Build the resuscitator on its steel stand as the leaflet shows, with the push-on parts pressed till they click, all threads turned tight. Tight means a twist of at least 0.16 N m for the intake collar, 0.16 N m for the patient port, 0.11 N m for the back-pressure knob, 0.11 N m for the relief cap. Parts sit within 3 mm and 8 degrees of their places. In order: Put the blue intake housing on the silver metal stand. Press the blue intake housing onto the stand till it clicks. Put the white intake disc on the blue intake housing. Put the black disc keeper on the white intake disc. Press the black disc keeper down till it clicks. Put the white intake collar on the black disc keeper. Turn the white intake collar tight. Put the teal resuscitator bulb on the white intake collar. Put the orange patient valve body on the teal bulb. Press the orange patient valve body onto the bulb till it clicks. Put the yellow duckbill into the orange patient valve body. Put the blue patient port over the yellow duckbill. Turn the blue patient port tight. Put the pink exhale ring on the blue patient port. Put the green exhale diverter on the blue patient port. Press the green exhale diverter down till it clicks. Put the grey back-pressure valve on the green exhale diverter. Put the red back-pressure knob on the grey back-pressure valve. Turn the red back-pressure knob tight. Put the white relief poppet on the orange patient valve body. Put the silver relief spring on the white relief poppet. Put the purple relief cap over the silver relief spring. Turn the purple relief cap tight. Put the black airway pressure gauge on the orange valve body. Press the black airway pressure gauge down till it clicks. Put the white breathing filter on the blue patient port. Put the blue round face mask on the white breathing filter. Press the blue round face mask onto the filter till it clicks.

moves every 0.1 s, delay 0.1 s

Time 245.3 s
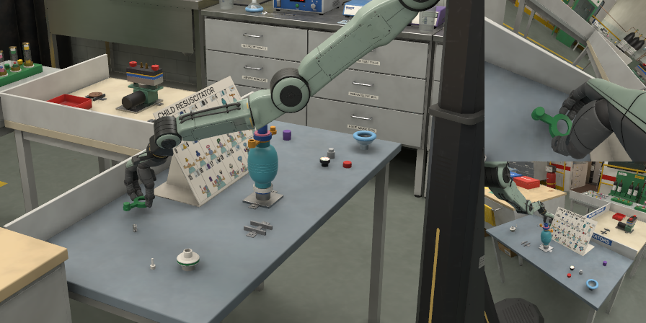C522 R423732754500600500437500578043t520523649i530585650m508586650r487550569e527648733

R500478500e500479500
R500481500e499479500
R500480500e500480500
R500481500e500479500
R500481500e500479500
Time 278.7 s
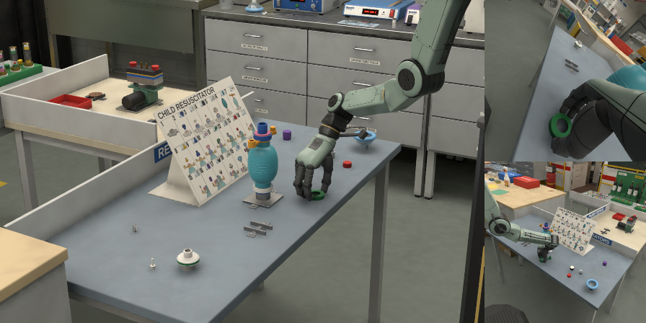C522 R549739772500600500422500437048t520521649i531589650m508589650r487548580e611641733

Rt500501500i500498500m501500500
Rt501510499i499495499m500497499r500500498
Rt501520497i499490499m500494498r500500496
Rt502525495i499488498m499490497
Ri499487497r500500496
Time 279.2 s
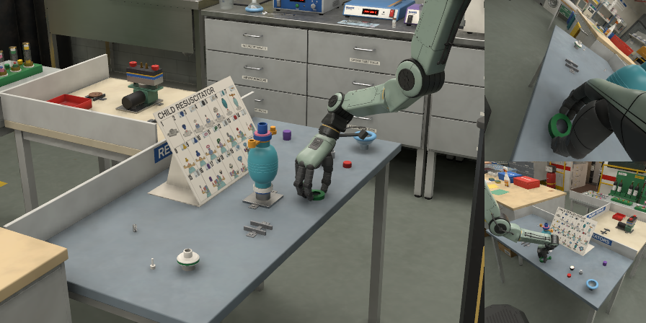C522 R549739772500600500422500437045t519523649i531587650m508587650r487548578e611641733

Rt502524495i498485497m499488497r500500497
Rr500500497
Rr500500497
hold
R500499500m500490497r500501497
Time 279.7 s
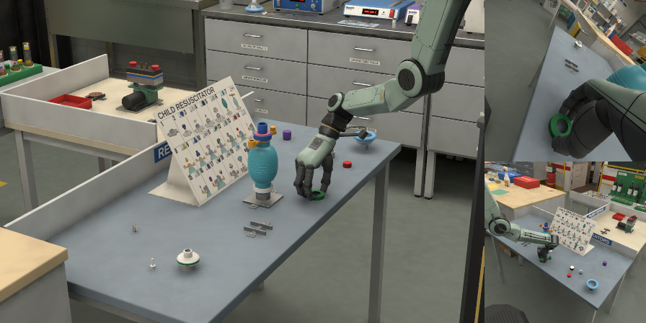C522 R549739772500600500422500437043t519523649i531587650m507585650r487548573e611641733

R500490500500501500500
R500479500500503500500
R500471500500510500500t502521495i499487497m500490497r500501498
R499466500500518500500
R497464499500524500500
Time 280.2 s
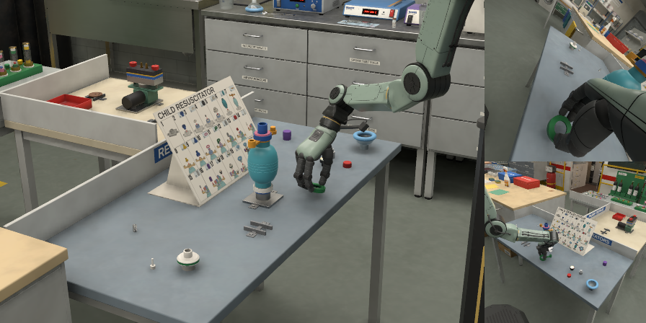C522 R549731772500600500418500443033t518529648i530582650m508581649r487549570e615643727

R495463499500528500500r500502499
R494465499500529500500
R494468499500529501500
R494472500500528501500
R493474500500527500500
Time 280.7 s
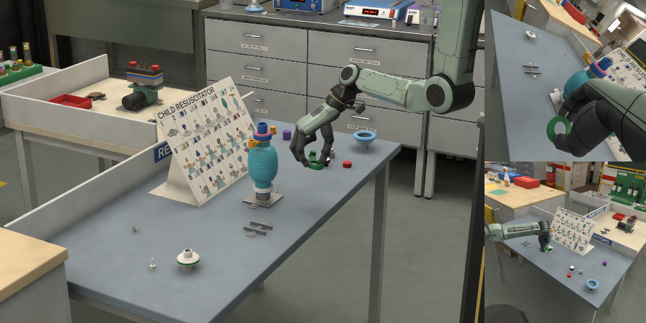C522 R546712772500600500400500490033t517529648i531581650m508581649r487552568e625645710

R492477499500525500500
R492479499500524501500
R493480499500523501500
R493482499500522500500
R492482499500521500500
